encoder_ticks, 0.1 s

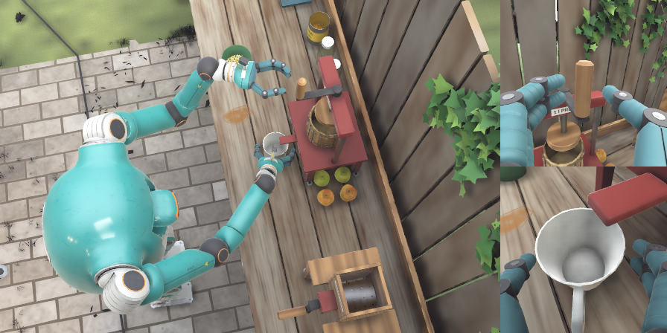R joints 64 -3 -45 43 61 -34 59, 563 230 79, 33 72 -61, 91 -42 0, 114, tips 0 -66 145, 12 65 147, -12 65 147. L joints 44 28 22 119 -129 63 -97, 581 265 538, 90 -43 9, -43 -90 1, 44, tips 0 31 146, 12 -30 147, -12 -29 147. Torso joints 473. Camera 340 -515 2024, 6 34 -94, 98 -20 -1
2781,2011,1533,2539,2745,1666,2717,114,0,-66,145,12,65,147,-12,65,147,2552,2362,2303,3402,584,2770,940,44,0,31,146,12,-30,147,-12,-29,147,473

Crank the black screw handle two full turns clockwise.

2735,2107,1497,2741,2664,1610,2870,114,0,-66,145,12,65,147,-12,65,147,2550,2362,2303,3401,584,2770,939,44,0,31,146,12,-30,147,-12,-30,147,473
